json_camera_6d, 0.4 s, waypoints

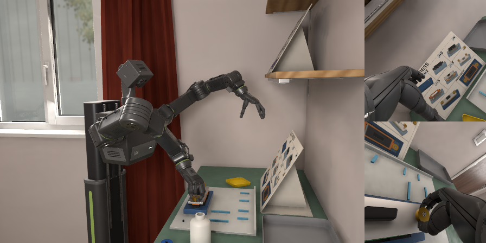R 54 295 1242, 2 99 13, 69 9 -72, 23, tips 8 21 104, 21 55 105, 5 57 105, -8 34 53, -18 33 48. L 327 -24 1500, 2 99 13, -89 -4 45, 81, tips 13 10 103, 18 -89 104, 3 -90 105, -11 -90 102, -24 -88 86. Base. Camera 527, -2 -99 -13
{"right": {"position": [0.054, 0.295, 1.242], "rotation": [0.721, -0.104, 0.685, 0.693, 0.087, -0.716], "gripper": 0.023, "thumb": [0.008, 0.021, 0.104], "index": [0.021, 0.055, 0.105], "middle": [0.005, 0.057, 0.105], "ring": [-0.008, 0.034, 0.053], "little": [-0.018, 0.033, 0.048]}, "left": {"position": [0.327, -0.024, 1.500], "rotation": [-0.448, 0.129, -0.885, -0.894, -0.041, 0.446], "gripper": 0.081, "thumb": [0.013, 0.010, 0.103], "index": [0.018, -0.089, 0.104], "middle": [0.003, -0.090, 0.105], "ring": [-0.011, -0.090, 0.102], "little": [-0.024, -0.088, 0.086]}, "base": [0.000, 0.000, 0.000]}

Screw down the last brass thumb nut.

{"right": {"position": [0.054, 0.294, 1.241], "rotation": [0.756, -0.095, 0.648, 0.655, 0.086, -0.751], "gripper": 0.008, "thumb": [0.018, 0.051, 0.092], "index": [0.018, 0.040, 0.100], "middle": [0.004, 0.042, 0.099], "ring": [-0.008, 0.034, 0.050], "little": [-0.018, 0.033, 0.045]}, "left": {"position": [0.327, -0.024, 1.501], "rotation": [-0.448, 0.129, -0.884, -0.894, -0.040, 0.447], "gripper": 0.081, "thumb": [0.013, 0.010, 0.103], "index": [0.018, -0.089, 0.104], "middle": [0.003, -0.090, 0.105], "ring": [-0.011, -0.090, 0.102], "little": [-0.024, -0.088, 0.086]}, "base": [0.000, 0.000, 0.000]}
